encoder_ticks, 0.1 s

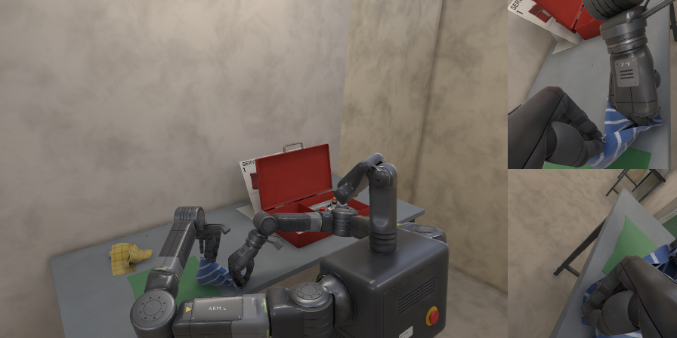R joints 84 7 -78 84 86 -64 -17, 450 148 16, 0 0 -100, 0 100 0, 0, tips 11 38 124, 18 43 123, 4 51 126, -13 47 122, -28 49 109. L joints 93 61 -68 104 98 -71 -9, 500 229 127, 0 0 -100, -61 79 0, 0, tips 12 -36 125, 17 -49 125, 4 -49 126, -13 -47 122, -27 -49 109. Torso joints 206. Base. Camera -382 650 782, 78 -52 -34, -56 -83 -1
3006,2123,1165,3005,3021,1325,1855,0,11,38,124,18,43,123,4,51,126,-13,47,122,-28,49,109,3102,2746,1270,3237,3160,1244,1944,0,12,-36,125,17,-49,125,4,-49,126,-13,-47,122,-27,-49,109,206,0,0,2048

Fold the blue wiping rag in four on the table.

3011,2125,1168,3011,3020,1322,1865,0,18,62,115,19,36,120,5,43,122,-13,47,122,-28,49,109,3103,2746,1270,3237,3160,1244,1944,0,17,-62,115,20,-35,119,5,-41,122,-13,-48,122,-28,-49,109,206,0,0,2048
